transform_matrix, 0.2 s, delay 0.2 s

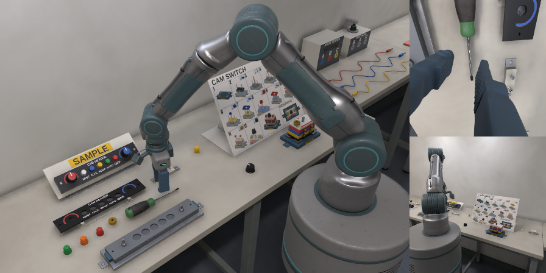R 425 400 79, 10 -4 -99, 98 -18 10, 35. Base. Camera -475 775 956, 69 -42 -59, -52 -86 0
matrix: 0.184 0.978 0.095 0.425 0.983 -0.181 -0.036 0.400 -0.018 0.100 -0.995 0.079; gripper: 0.035
base: 0.000 0.000 0.000

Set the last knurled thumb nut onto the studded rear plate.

matrix: 0.122 0.988 0.091 0.423 0.993 -0.121 -0.019 0.523 -0.008 0.093 -0.996 0.067
